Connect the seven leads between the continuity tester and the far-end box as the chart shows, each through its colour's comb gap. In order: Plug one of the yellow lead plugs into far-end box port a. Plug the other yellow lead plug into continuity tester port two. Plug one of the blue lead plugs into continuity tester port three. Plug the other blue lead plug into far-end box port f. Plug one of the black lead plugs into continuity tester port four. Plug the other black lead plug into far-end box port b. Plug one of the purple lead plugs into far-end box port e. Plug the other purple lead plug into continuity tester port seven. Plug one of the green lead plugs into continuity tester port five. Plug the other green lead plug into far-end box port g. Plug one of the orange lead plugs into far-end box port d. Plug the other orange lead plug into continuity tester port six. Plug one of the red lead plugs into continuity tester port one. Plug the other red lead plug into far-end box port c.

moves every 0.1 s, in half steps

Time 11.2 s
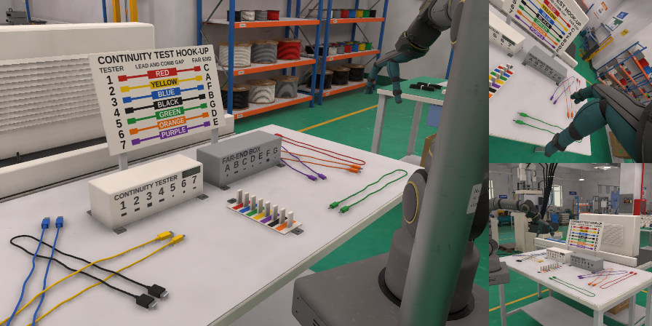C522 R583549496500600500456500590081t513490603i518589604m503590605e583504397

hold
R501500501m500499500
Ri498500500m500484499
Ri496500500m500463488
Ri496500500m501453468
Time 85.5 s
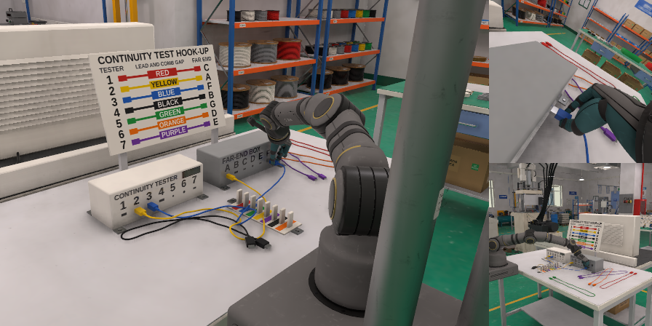C522 R530619565477596519570503572004t511527604i514548605m506538552e551557464

R483500511i505474486
R481502509500502500500
R480500508500502500500
R477502507
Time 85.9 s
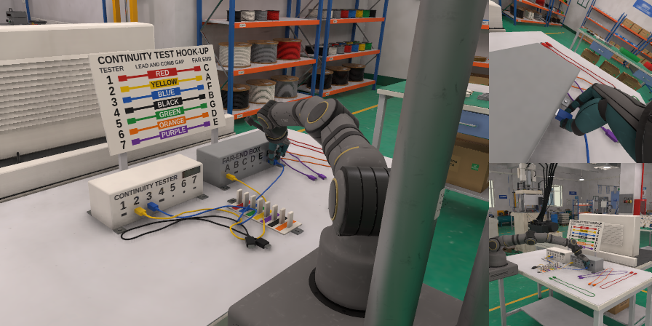C522 R529619566478596519571503571003t510528604i513548605m506538552e549559464

R476502509t509527488
R473502512501500501500
R471502513
R472502514t508526489
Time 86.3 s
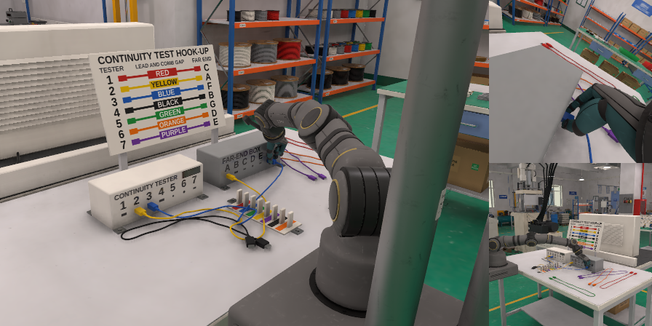C522 R527619567478596519572503570003t507528604i513549605m506538552e545563464

R475504512
hold
hold
hold
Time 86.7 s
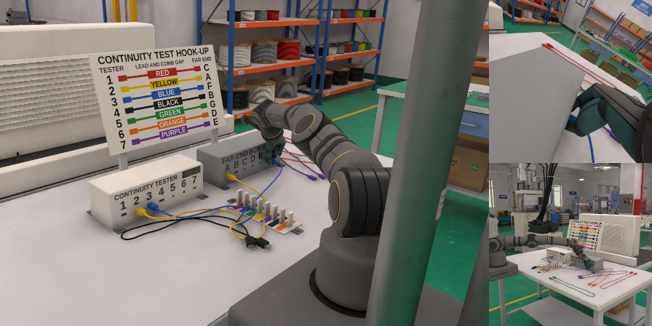C522 R526619568478596519572503569002t503529603i513549605m506538552e542566464

hold
R493502501501496501500t509520493i504479490
R503502494t503507499i501492498
R513502488501494501500t500499500i500501500
R519502482500494500500t500499500
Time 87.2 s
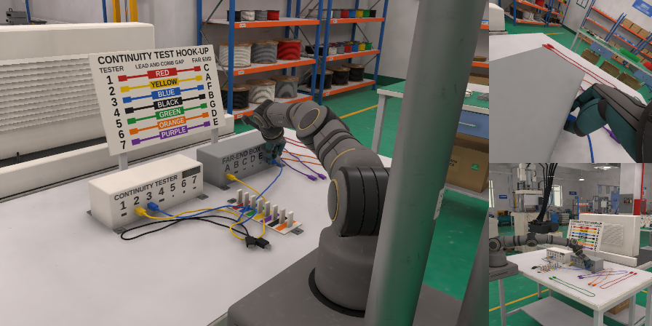C522 R526619567478595520571502570004t503528603i513550606m506538552e545562464

R521498484t500498499i500501499
R518492487t500498499i500501499
R510482491t501496500i499504500m500500501
R508470490t505496501m500497503
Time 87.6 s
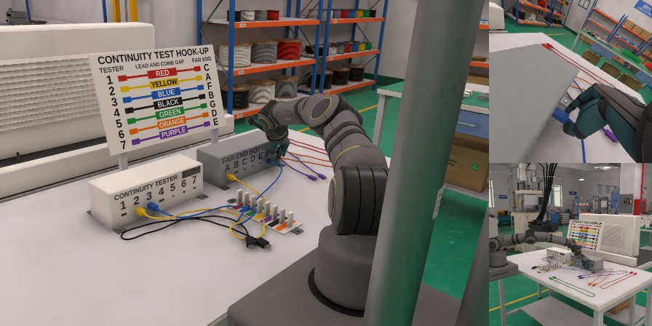C522 R529619565477595519570502572007t503526603i513552605m506538552e551557464

R513454485t507498502i500503500m500499503
R517436477500504500500t507500501m499500505
R516426453501512501500m500500504
R509426427501524501500t503500500m500500502
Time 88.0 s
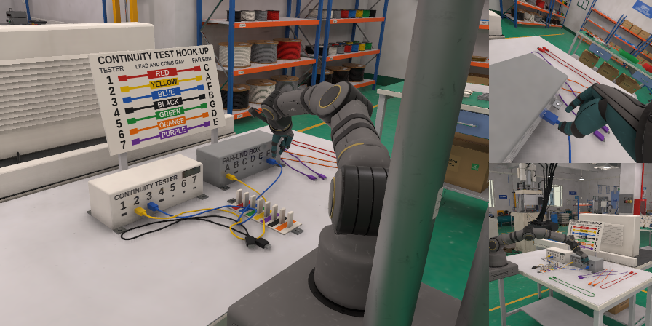C522 R531610562477595520571502571011t511523604i513556605m505537558e555549461

R498444391501540501500m500499503
R485466365501556501500m500499503
R476486343504568502500
R471496332504574502500m500500502e473426446
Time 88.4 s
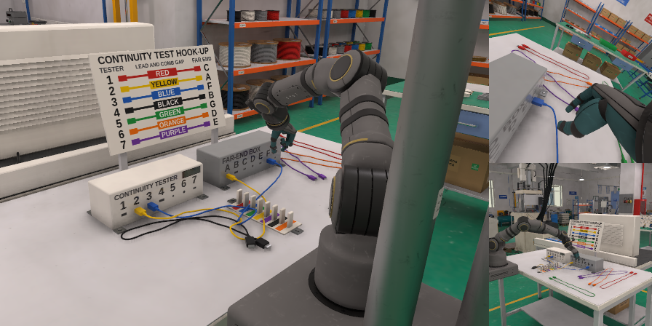C522 R530603544482595527586502551010t512523604i513556605m506536561e555532453

R468500323506578500500e468440450
R467500322504580499500m500501501
R464500321504580499500
R463500323504580499500
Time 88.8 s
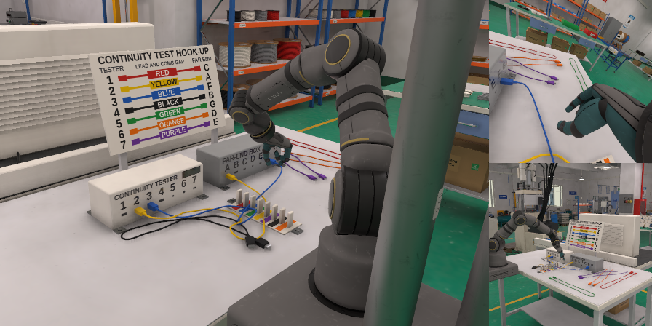C522 R525603517494593535599502512011t512523604i513556605m506536562e550523445

R464500324503580497500
R464500324504580496500
R464498324503580494500
R464498324503580494500
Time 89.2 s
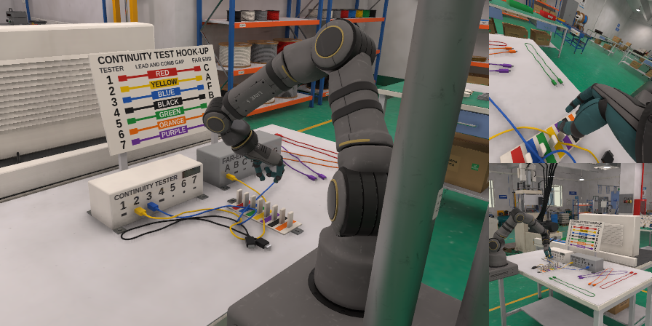C522 R520603490510592538595502470011t512523604i513556605m506536562e544519440

R464500324503580494500
R464500330503578494500e476496489
R466502341500574494500
R469508360500566494500
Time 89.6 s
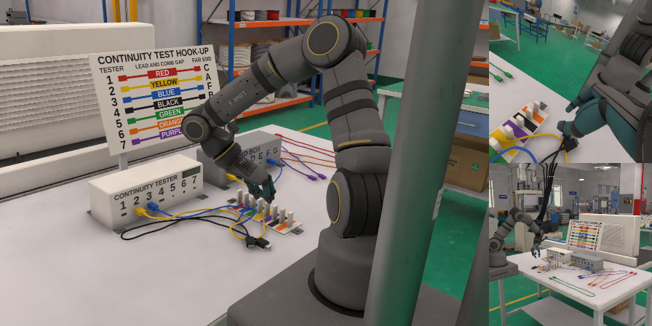C522 R516603466525591534579502438011t512523604i513556605m506536562e540518437

R477526389499552496500
R482544419500538497500
R488552451499524499500
R494550476
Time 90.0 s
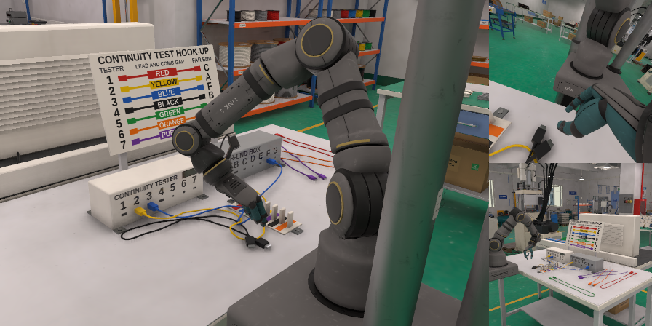C522 R513607449535590526559500419011t512523604i513556605m506536562e537519439

R496534490
hold
hold
hold
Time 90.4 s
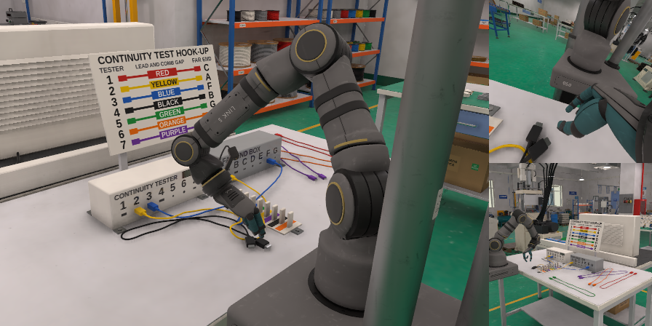C522 R512612446536590524556500417011t512523604i513556605m506536562e536522441

hold
R508516506
R519532512
R529552520
R532560523
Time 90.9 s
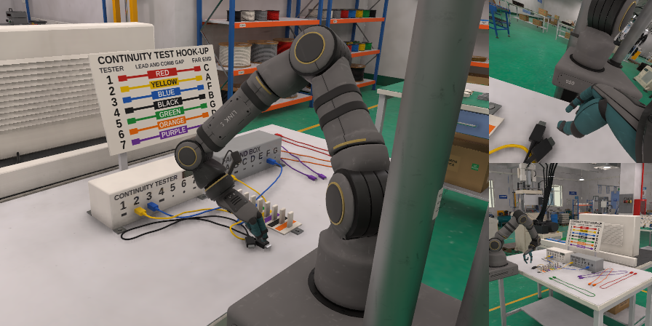C522 R514616448536590524556500417011t512523604i513556605m506536562e536523443

R523558519
R511548517
R495530518
R486516523
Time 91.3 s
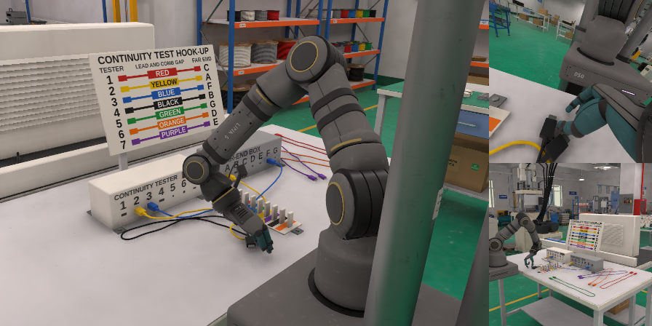C522 R517624450536590524556500417011t512523604i513556605m506536562e535528447

R487504528
R496500531
R507500531
R516500532
